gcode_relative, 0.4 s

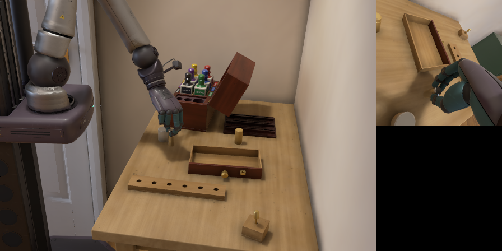R 408 12 74, 0 -1 -100, 63 -77 0, 11, tips 15 32 124, 24 58 125, 6 58 125, -10 41 57, -21 40 52. Base. Camera 443 -1122 667, 1 89 -45, 100 0 3

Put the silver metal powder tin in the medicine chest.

G91 G1 X4.7 Y31.3 Z40.8 A0.1 B0.5 C-0.7 S0.0
M100 (ring) -0.9 0.6 -0.3
M100 (little) -0.4 1.0 -0.8
